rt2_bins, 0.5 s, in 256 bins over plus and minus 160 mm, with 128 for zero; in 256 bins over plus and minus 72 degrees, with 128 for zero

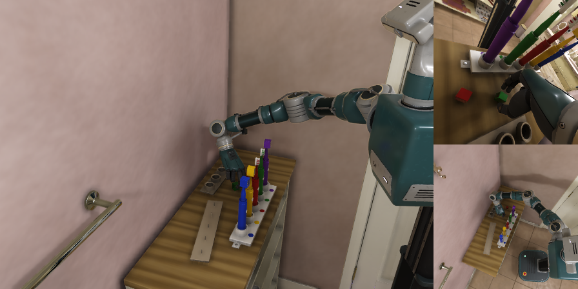R 440 -442 894, -1 0 -100, -51 86 0, 33, tips 15 23 124, 24 71 126, 6 71 125, -10 41 66, -21 39 59. Base. Camera 489 792 1703, 2 -89 -46, -100 -3 1

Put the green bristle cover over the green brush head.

0 128 128 125 128 128 128 167 128 128 128 128 128 128 128 128 128 128 128 128 128 128 128 128 128 128
